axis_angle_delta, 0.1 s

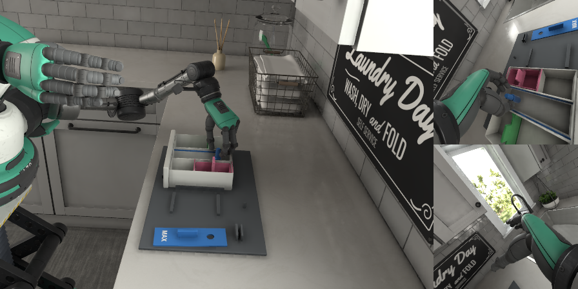R 449 -261 1345, 89 41 -17, 44 -87 21, 96, tips 15 -12 123, 21 106 124, 4 106 125, -13 107 122, -28 104 102. L 620 151 997, -1 0 -100, -74 68 1, 32, tips 17 -25 125, 25 -72 124, 6 -71 125, -10 -41 60, -22 -40 55. Base. Camera 619 -796 1521, 0 88 -47, 100 4 7

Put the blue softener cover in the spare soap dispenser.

right position: 0.0 0.0 0.0
left position: -0.2 -0.9 2.3; rotation: 0.02 -0.70 -0.71 1.4; gripper: 3.2; thumb: -0.1 0.2 0.0; index: -0.1 0.0 0.1; middle: 0.0 0.0 0.0; ring: 0.0 0.0 0.2; little: 0.0 0.0 0.3
base: 0.0 0.0 0.0
